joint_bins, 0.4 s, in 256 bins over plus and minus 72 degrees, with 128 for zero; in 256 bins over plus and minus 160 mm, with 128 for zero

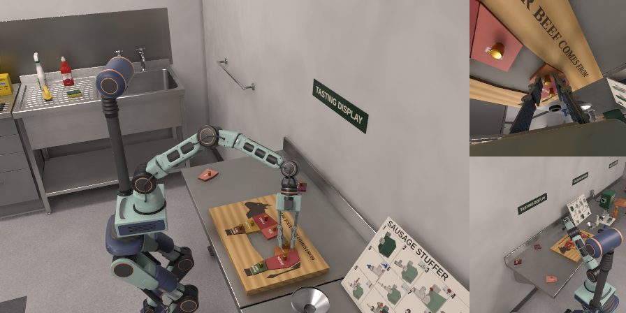R joints 9 51 -34 62 -4 66 80, 548 -410 58, -17 -48 -86, 94 -34 0, 30. Torso joints 266. Base. Camera 155 -1556 1142, 15 85 -50, 98 -19 -2

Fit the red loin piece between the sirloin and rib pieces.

128 128 128 127 128 129 128 63 128 128 128 128
